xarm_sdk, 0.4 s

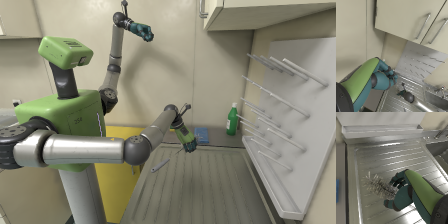R 503 262 117, -2 44 -90, 79 -54 -29, 48, tips 15 12 125, 21 75 125, 4 75 125, -13 75 121, -28 72 109. L 252 404 659, 54 -57 -62, -74 -67 -3, 0, tips 15 -41 124, 24 -50 126, 6 -50 126, -10 -40 66, -21 -39 60. Camera 598 -526 615, -24 90 -36, 97 25 -2
right.set_servo_cartesian([502.8, 262.1, 116.9, -162.3, -19.9, 49.7])
right.set_gripper_position(422)
right.move_thumb(14.9, 12.4, 124.6)
right.move_index(21.2, 75.0, 125.4)
right.move_middle(4.4, 75.1, 125.4)
right.move_ring(-12.7, 75.3, 121.5)
right.move_little(-27.6, 72.4, 109.4)
left.set_servo_cartesian([252.1, 404.1, 658.7, -177.0, -51.7, -50.2])
left.set_gripper_position(0)
left.move_thumb(15.1, -40.9, 124.5)
left.move_index(23.8, -50.0, 125.5)
left.move_middle(6.5, -50.4, 125.6)
left.move_ring(-9.8, -39.9, 65.9)
left.move_little(-21.4, -39.4, 59.7)

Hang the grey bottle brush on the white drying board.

right.set_servo_cartesian([504.0, 266.6, 150.4, -148.9, -23.2, 32.8])
right.set_gripper_position(289)
right.move_thumb(15.8, 47.8, 116.4)
right.move_index(20.2, 55.8, 121.4)
right.move_middle(4.0, 64.9, 123.1)
right.move_ring(-12.4, 71.1, 120.7)
right.move_little(-27.5, 71.8, 109.3)
left.set_servo_cartesian([252.3, 403.8, 658.8, -177.0, -51.6, -50.2])
left.set_gripper_position(2)
left.move_thumb(15.8, -44.3, 123.6)
left.move_index(22.7, -48.2, 125.0)
left.move_middle(6.3, -47.6, 123.8)
left.move_ring(-9.7, -39.9, 60.8)
left.move_little(-20.9, -39.5, 54.9)
